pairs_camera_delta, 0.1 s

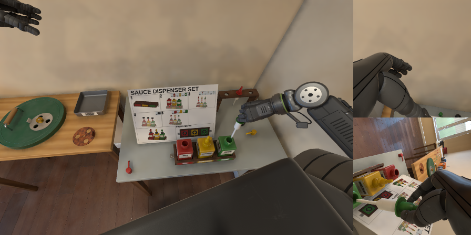R 240 2 556, -16 12 98, -94 28 -19, 6, tips 12 26 105, 13 51 106, 5 38 53, -8 35 47, -18 35 43. L -308 -209 330, 73 4 68, 44 73 -52, 81, tips 13 10 103, 18 -89 104, 3 -89 105, -11 -90 102, -24 -88 86. Base. Head -20 56. Camera 767, 0 -56 -83

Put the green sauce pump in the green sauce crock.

R: position x=-1 y=+11 z=+1 rotation rx=-0.5 ry=-0.5 rz=-0.8 grip=-6 thumb thumb_x=+2 thumb_y=+12 thumb_z=-3 index index_x=+1 index_y=-10 index_z=-3 middle middle_x=+0 middle_y=-1 middle_z=+1 ring ring_x=+0 ring_y=+0 ring_z=+0 little little_x=+0 little_y=+0 little_z=+0 | L: position x=+0 y=-1 z=+1 | base forward=+0 left=+0 turn_left=+0.0
